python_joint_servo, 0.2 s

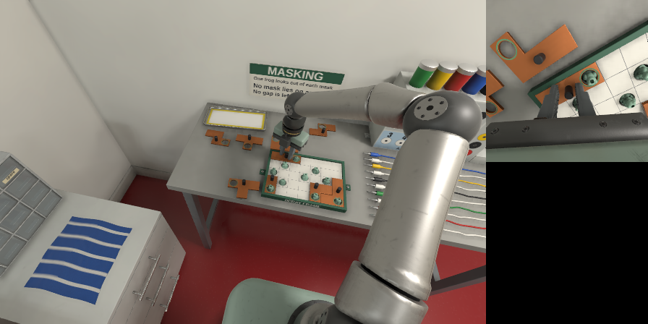R joints 21 57 52 94 -52 57 -105, 586 130 36, 0 0 -100, -44 -90 0, 25. Torso joints 499. Camera 6 166 703, 60 13 -79, 22 -98 0
arm.servo_j([0.359, 0.991, 0.903, 1.632, -0.902, 0.988, -1.826])
arm.gripper.move(0.025)
torso.move(0.499)

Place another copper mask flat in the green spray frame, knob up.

arm.servo_j([0.370, 0.961, 0.924, 1.632, -0.877, 1.014, -1.839])
